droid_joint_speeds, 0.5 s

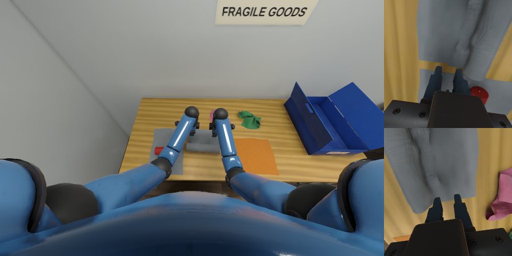R joints -8 14 92 -1 -103 -78, 530 -153 106, 6 -1 -100, 100 -7 6, 24. L joints -26 24 79 -1 -99 -69, 540 -1 109, 5 0 -100, -100 7 -5, 24. Torso joints 755. Base. Head 0 58. Camera 99 0 866, 53 0 -85, 0 -100 0

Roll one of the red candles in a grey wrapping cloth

[-0.01, -0.03, 0.08, -0.01, 0.01, 0.00, 0.75, 0.00, -0.04, 0.10, -0.02, 0.00, 0.00, 0.75, 0.000, 0.000, 0.000, 0.000, 0.00, 0.00]
